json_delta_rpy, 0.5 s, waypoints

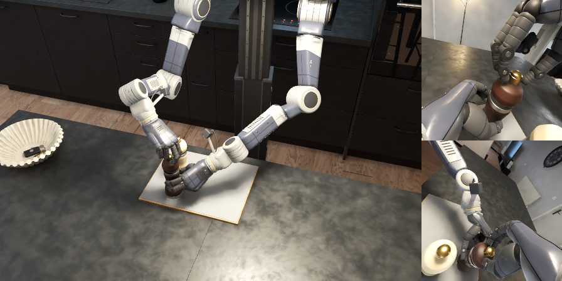R 525 -211 1096, 0 -1 -100, 52 85 -1, 26, tips 14 27 124, 24 67 125, 6 67 126, -10 41 64, -21 39 59. L 526 -206 993, -21 -80 -56, -97 25 0, 40, tips 16 -20 124, 24 -75 125, 6 -75 125, -10 -43 56, -22 -42 51. Base. Camera 1462 131 2014, -74 -16 -66, -18 98 -3

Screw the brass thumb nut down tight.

{"right": {"position": {"x": 0.8, "y": -0.3, "z": 0.4}, "rotation": {"roll": 0.5, "pitch": -0.1, "yaw": 57.3}, "grip": 0.21, "thumb": {"thumb_x": 1.0, "thumb_y": 6.0, "thumb_z": -1.0}, "index": {"index_x": 0.0, "index_y": -2.0, "index_z": 0.0}, "middle": {"middle_x": -0.7, "middle_y": -3.0, "middle_z": -1.0}, "ring": {"ring_x": 0.0, "ring_y": -0.1, "ring_z": 0.2}, "little": {"little_x": 0.3, "little_y": 0.1, "little_z": -0.3}}, "left": {"position": {"x": 0.1, "y": -0.1, "z": -0.6}, "rotation": {"roll": 0.0, "pitch": 0.2, "yaw": 0.0}, "grip": 0.26, "thumb": {"thumb_x": 2.2, "thumb_y": -33.2, "thumb_z": -11.1}, "index": {"index_x": -1.9, "index_y": 16.1, "index_z": -3.4}, "middle": {"middle_x": -0.7, "middle_y": 17.7, "middle_z": -5.6}, "ring": {"ring_x": -0.2, "ring_y": 0.6, "ring_z": -0.1}, "little": {"little_x": 0.6, "little_y": 0.8, "little_z": 0.3}}}
